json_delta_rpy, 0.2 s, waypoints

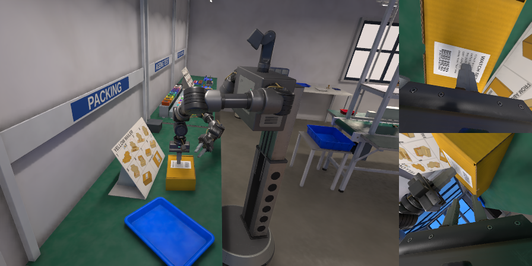R 367 22 124, 63 70 -32, -50 5 -86, 28. L 483 58 95, 0 0 -100, 99 -10 0, 0. Base. Camera 610 1115 774, -20 -89 -42, -98 18 8

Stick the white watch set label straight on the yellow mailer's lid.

{"right": {"position": {"x": -18.9, "y": -24.7, "z": 11.2}, "rotation": {"roll": 0.1, "pitch": 0.0, "yaw": 0.0}, "grip": 0.55}, "left": {"position": {"x": 0.6, "y": -0.2, "z": -9.5}, "rotation": {"roll": 0.0, "pitch": 0.2, "yaw": 0.0}}}
